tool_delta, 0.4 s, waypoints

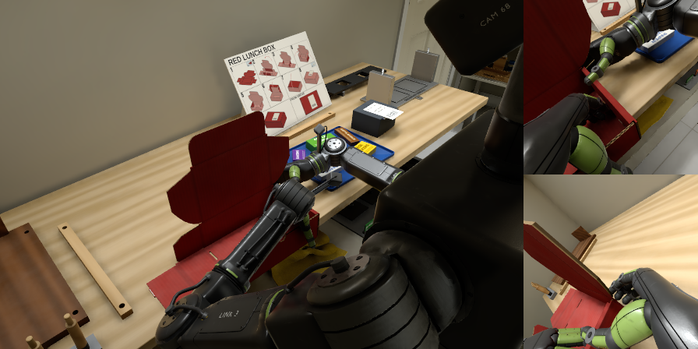R 17 625 787, -40 22 -89, -88 17 44, 60, tips 34 9 124, 21 84 126, 4 84 125, -13 84 122, -28 87 109. L 78 656 685, 30 95 6, 41 -7 -91, 84, tips 15 3 125, 22 -95 126, 4 -97 125, -13 -99 121, -28 -97 106. Base. Camera 1482, -1 58 82, 100 3 0

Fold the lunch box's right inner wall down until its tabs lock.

R488499506500498499499t463502498i500500500m500500500r500500500l500500500 L498502508496501499502t500501500i500497499m500500500r498504501l500498500 B500500500
